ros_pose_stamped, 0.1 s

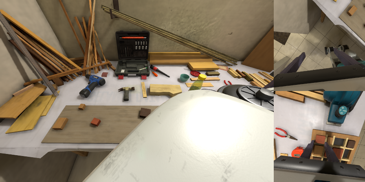R -163 -765 73, 0 0 -100, -69 72 0, 47. L 330 330 226, 0 0 -100, 0 -100 0, 128. Base. Camera 125 -60 462, 48 -51 -71, -73 -68 0
right_pose: {position: {x: -0.1625, y: -0.7648, z: 0.0726}, orientation: {x: -0.371, y: 0.929, z: 0.001, w: 0.000}}
right_gripper: {position: 0.0468}
left_pose: {position: {x: 0.3301, y: 0.3296, z: 0.2258}, orientation: {x: 1.000, y: -0.001, z: 0.002, w: 0.001}}
left_gripper: {position: 0.1280}
base: {forward: 0.0000, left: 0.0000, turn_left: 0.000}

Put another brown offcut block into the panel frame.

right_pose: {position: {x: -0.1336, y: -0.7473, z: 0.0936}, orientation: {x: -0.415, y: 0.910, z: 0.001, w: 0.000}}
left_pose: {position: {x: 0.3302, y: 0.3301, z: 0.2253}, orientation: {x: 1.000, y: -0.001, z: 0.002, w: 0.001}}
